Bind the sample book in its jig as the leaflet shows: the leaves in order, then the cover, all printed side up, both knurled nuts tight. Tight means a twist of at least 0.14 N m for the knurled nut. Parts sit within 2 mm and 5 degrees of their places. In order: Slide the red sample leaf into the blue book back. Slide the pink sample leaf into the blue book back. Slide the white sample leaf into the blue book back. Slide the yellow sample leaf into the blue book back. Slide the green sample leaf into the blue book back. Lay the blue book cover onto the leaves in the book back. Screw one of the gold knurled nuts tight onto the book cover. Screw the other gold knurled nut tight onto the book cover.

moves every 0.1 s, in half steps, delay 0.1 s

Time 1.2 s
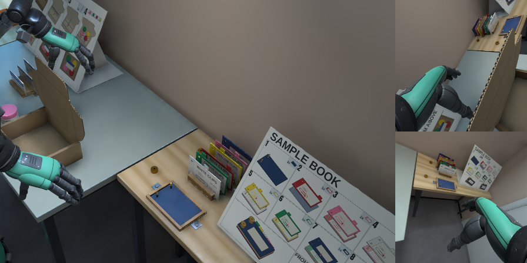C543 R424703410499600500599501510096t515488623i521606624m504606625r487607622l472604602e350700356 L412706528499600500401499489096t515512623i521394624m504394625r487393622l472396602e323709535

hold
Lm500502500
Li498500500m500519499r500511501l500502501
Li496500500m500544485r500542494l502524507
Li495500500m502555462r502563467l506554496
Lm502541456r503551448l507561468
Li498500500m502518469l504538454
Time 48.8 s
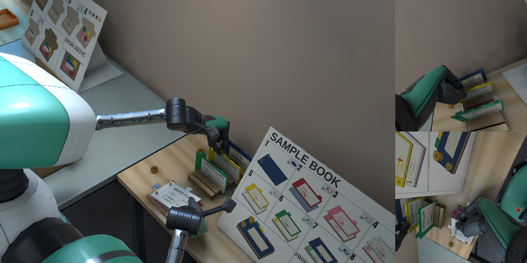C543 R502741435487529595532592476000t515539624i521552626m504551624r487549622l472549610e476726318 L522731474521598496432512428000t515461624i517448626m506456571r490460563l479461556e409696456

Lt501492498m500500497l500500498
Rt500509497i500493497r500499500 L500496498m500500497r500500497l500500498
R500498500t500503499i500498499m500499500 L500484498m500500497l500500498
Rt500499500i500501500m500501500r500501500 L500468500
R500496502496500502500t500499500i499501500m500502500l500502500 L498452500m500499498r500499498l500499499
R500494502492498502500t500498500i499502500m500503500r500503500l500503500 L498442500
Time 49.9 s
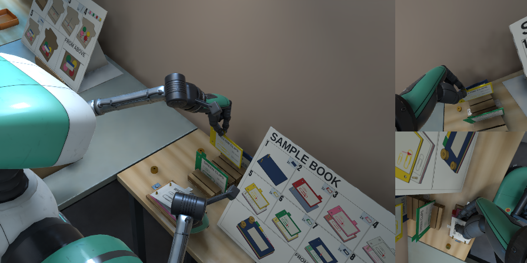C543 R502741436482542589530588465012t515532624i521559626m504559624r487556621l472557610e480725325 L522710474522598496432512428000t515461625i517448626m506456565r490459558l478459552e412690459

R516508484 L492456494488502512500e522468511
R521508475 L490480492485502518500
R523502473e513500474 L488496494483502521500
R519496477506500498500e517498467 L490504492481502521500
R514490486512498494500e515498462 L488504492481502521500
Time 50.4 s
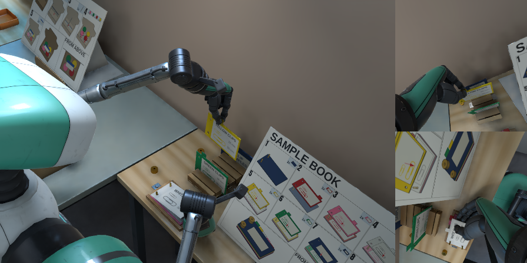C543 R507742431480547586530587460017t515531624i521563626m504563625r487563622l472565610e484725323 L519701473508598485431495428000t515461625i517448626m506456565r490459557l478459552e418683461

R508484492522498487500e503502456 L488506492481502521500
R504476498530498483500 L488504492483502521500
R502474498532498483500 L488506492483502523500
R502472500533496481500 L488504492483502521500
R504474500533496481500 L486510492481502521500
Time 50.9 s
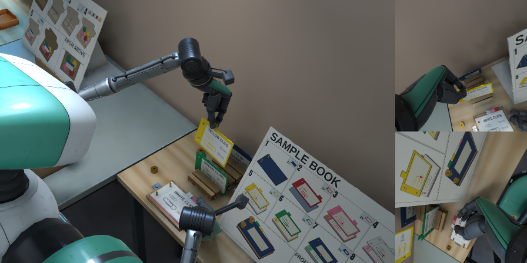C543 R509736430483529594541589480017t515531624i521563626m504563625r487563622l472565610e482725312 L515703470490594469433470432000t515461625i517448626m506456565r490459557l478459552e425679459

R504474500533496481500 L482516489481504521500
R504472500533498481500 L476524485481504519500
R502472500535498481500 L469532483478506517500
R502474502535498481500e493494464 L465538481478506517500
R504474502533496481500e499492470 L465536481478506517500
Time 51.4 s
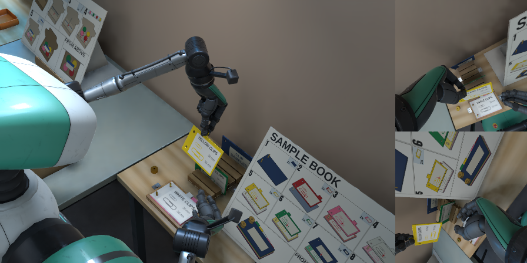C543 R510728431483503598556583507017t515531624i521563626m504563625r487563622l472565610e479724302 L509708466474584453437448442000t515461625i517448626m506456565r490459557l478459552e426680458

R504474502534496483500e499494476 L469536481480506517500
R504476500532498483500e497496480 L471532483480506517500
R502480500528498485500e500496486 L476526485484504512500
R502484500520498489500e502496492 L484518488488502508500
R500490500512500494500e502498496 L490510494
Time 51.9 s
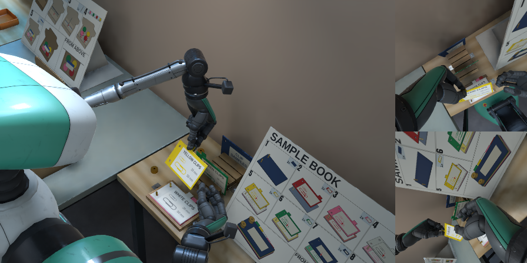C543 R511722431479480596567569529017t515531624i521563626m504563625r487563622l472565610e479723298 L501716461462572442443432454000t515461625i517448626m506456565r490459557l478459552e425683457

R500496500 L496502498498502502500
L500498500
hold
hold
hold
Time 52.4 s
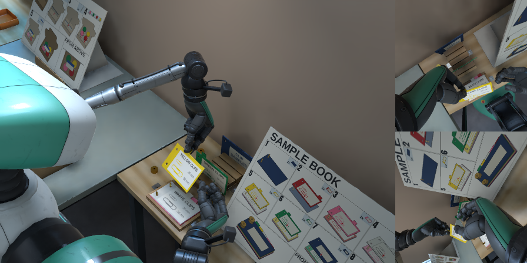C543 R511721431479477595568566531017t515531624i521563626m504563625r487563622l472565610e479723297 L500717460460570441443430456000t515461625i517448626m506456565r490459557l478459552e425683457

R490500512502502496500
R483500523504504492500
R477500533504506492500
R477500535504504494500
R481500535
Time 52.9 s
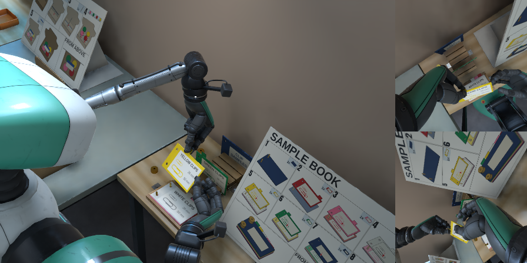C543 R507721436480476595572562531017t515531624i521563626m504563625r487563622l472565610e473725302 L500717460460570441443431456000t515461625i517448626m506456565r490459557l478459552e425683457

R487498528 Lt502491497i501507498r500499500
R493498518 L500500500
hold
R498500500
Rt500502500i500496500m500497500r500497500l500496500
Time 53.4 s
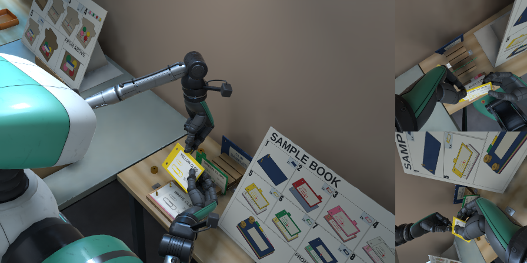C543 R505721441480475595572562531017t515531624i521563626m504563625r487563622l472565610e469726308 L500717460460570441443431456000t515460625i516448626m506456565r490458557l478458552e425683457

Rt500505500i500494500m500495500r500495500l500494500
Ri500494499m500495500r500495500l500494500
Rt500504500i500493499m500495500r500495500l500494500
Rt500504500i500494500m500495500r500495500l500494500
Rm500495500r500495500l501495500
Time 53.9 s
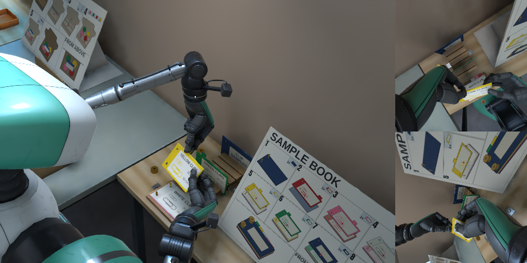C543 R504721441480475595572562531004t515536624i521555625m504556625r487556622l472556610e469726308 L500717460460570441443431456000t515460625i516448626m506456565r490458557l478458552e425683457

Rt500504500i500496500m500495500r500495500
Rt500501500i500498499m500499500r500496500l500498499
Rt500504498i500496498m500500499r500494500l500496500
Rt501509497i500494498m501499499l500496500
Rt501513495i500493497m501498498
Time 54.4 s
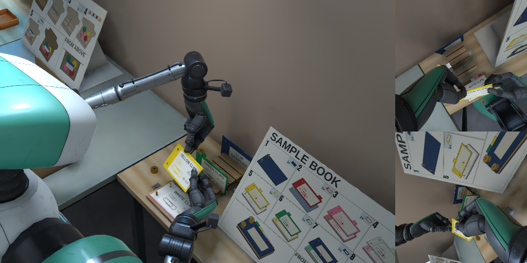C543 R504721441480475595572562531000t515538624i521553625m504552625r487549622l472551610e469726308 L500717460460570441443431456000t515460625i517448626m506456565r490458557l478458552e425683457

Rt501512496r501498499
Ri499492497m500498499r501497499
hold
hold
hold
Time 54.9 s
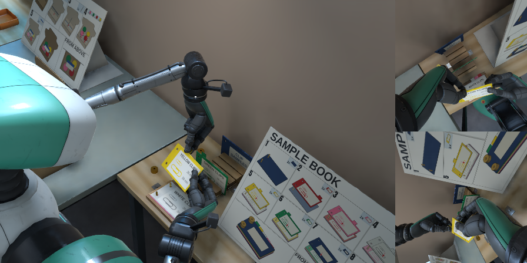C543 R505721441480475595572562531000t516539624i521552626m504551624r487547622l473549609e469726308 L500717460460570441443431456000t515461625i517448626m506456565r490458557l478458552e425683457

Lt501496499i501504499
Lt499500500i500499500
Lt500501500
Lt500501500i499498500
Lt500501499i499496500
Lt500502499i499495500
Lt500506499i498487500m500501504r500501502l500501502
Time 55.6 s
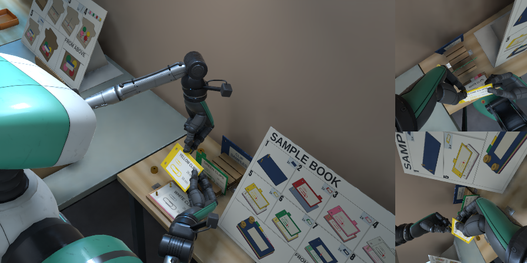C543 R504721441480475595572562531000t516539624i521552626m504551624r487547622l473549609e469726308 L500717460460570441443431456000t515464625i517449625m506456565r490458557l478458552e425683457

Lt501507500i498485499m500500506r500503504l501503503
Lt500503500i499492499m500500506r500502506l501502504
Lt500499500i500498500m500500502l500500502
L504492506i500502500m500500502r500499503l500500502
L513478518502498498500m500500502r500500502l500500502
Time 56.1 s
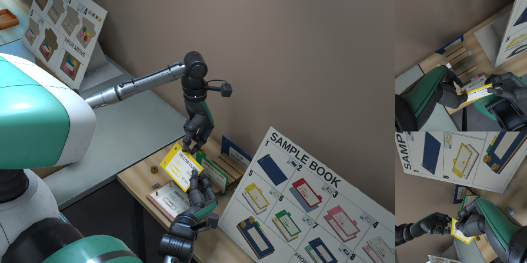C543 R504721441480475595572562531000t516539624i521552626m504551624r487547622l473549609e469726308 L500717460460570441443431456008t515469624i515437625m506456571r490460563l479461556e425683457

R500502498496502502500 L517478524510498492500t500501500i499500500r500500502
R498506496490502508500 L513492518518496483500i500499500m500500502r500500502l500500502
R496512494484500514500 L508508510523494477500m500500502
R496516492479500519500e504500502 L506512506525494473500
R496518492475502523500e516500502 L506514506525494473500l501500501
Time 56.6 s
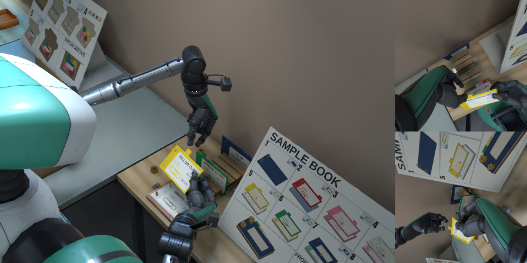C543 R504723440482482597568569526000t516539624i521552626m504551624r487547622l473549609e468726308 L504715465471581450437444446007t515469624i515437625m506456574r490460566l478461559e421685459

R496518490473502523500e530498501 L506514506525494475500
R496520490473500523500e540498503 L506516506525494475500
R496520492473500523500e536498509 L506516504525494473500
R496522492473500523500e526498515 L506516504525494473500
R494518492473500523500e517498522 L506516506525494473500
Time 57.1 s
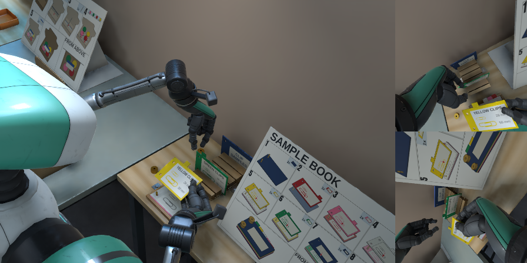C543 R503729438485502599553585506000t516539624i521552626m504551624r487547622l473549609e475726310 L506720467494595469431474433007t515469624i515437625m506456574r490460566l479461560e409692459

R496520492473502523500e511500526 L506516506525496475500
R496520492473502523500 L506518506525496475500
R498518492475500521500 L506516504523494477500
R498514494480500517500 L504512502517496481500
R498508498486500510500 L502506502512498488500
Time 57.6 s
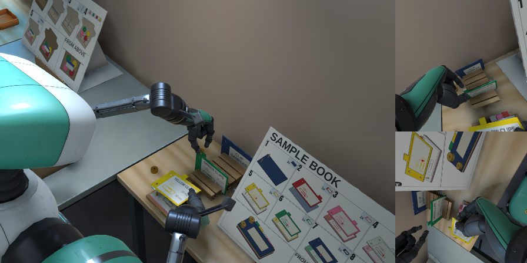C543 R502735436484522596535592485000t516539624i521552626m504551624r487547622l473549609e478726316 L509724470515598491431504427007t515469624i515437625m506456574r490460566l479461560e400697458

hold
R500500500
hold
hold
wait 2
Rm500499500r501497498
